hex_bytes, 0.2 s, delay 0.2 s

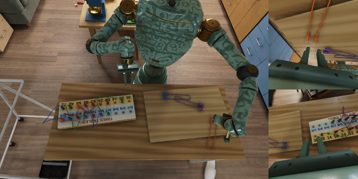R 2 765 439, 8 83 -55, -99 -1 -15, 25. L 543 886 272, 17 87 47, -94 0 33, 25. Base. Camera 1849, 4 89 46, 100 -4 0

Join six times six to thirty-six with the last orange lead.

800800800800800800C6C7FB7FA800800800800C6A800800800
